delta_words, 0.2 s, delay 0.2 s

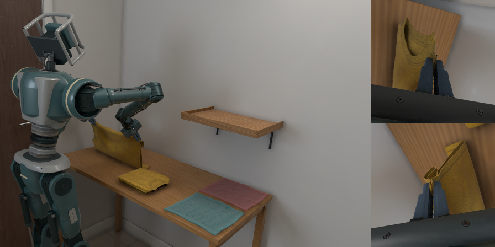R -232 553 1738, 38 78 49, -65 61 -46, 4. L -569 551 2007, 40 76 51, 48 -64 60, 4. Base. Camera 754, 2 24 97, 100 -8 0

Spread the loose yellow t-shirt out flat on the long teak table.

R left 15 down 21 near 21 tipnear 2 ccw 2 tipleft 1 close 2 L left 15 down 21 near 20 tipaway 0 close 2 B500500500
